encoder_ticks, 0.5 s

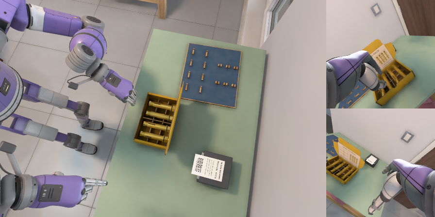R joints 98 65 -36 118 77 -98 46, 475 -261 336, -3 12 -99, 100 1 -2, 72, tips 15 -12 123, 16 106 124, 6 44 75, -10 40 66. L joints 72 25 -46 125 24 -93 44, 506 20 183, 20 -9 -98, -94 28 -21, 11, tips 15 -29 124, 15 -65 125, 6 -44 74, -10 -40 66. Torso joints 419. Base. Camera 698 -223 912, -8 31 -95, 99 17 -3
3168,2783,1637,3392,2927,938,2567,72,15,-12,123,16,106,124,6,44,75,-10,40,66,2867,2331,1527,3473,2316,989,2551,11,15,-29,124,15,-65,125,6,-44,74,-10,-40,66,419,0,0,2048

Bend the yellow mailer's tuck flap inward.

3031,2659,1614,3217,2866,1132,2525,72,15,-12,123,15,106,124,6,43,75,-10,39,67,2939,2321,1599,3329,2301,1098,2535,11,15,-28,124,15,-65,125,6,-43,74,-10,-40,66,419,0,0,2048
